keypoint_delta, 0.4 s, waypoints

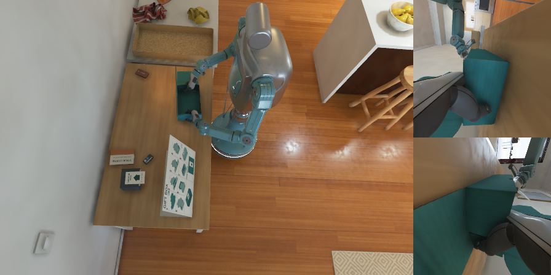R -80 1518 1066, -76 65 -4, 6 0 -100, 0, tips 14 39 124, 20 50 125, 5 53 125. L -44 1509 819, -67 72 19, -3 23 -97, 7, tips 15 -35 123, 21 -56 124, 5 -58 123. Base. Camera 1544, 6 91 41, 100 -6 0

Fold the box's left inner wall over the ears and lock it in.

R500502500498498500498498500t505529487i498482491m500490494 L502517498498495510499498496t501490497i500501499m499500500 B500500500
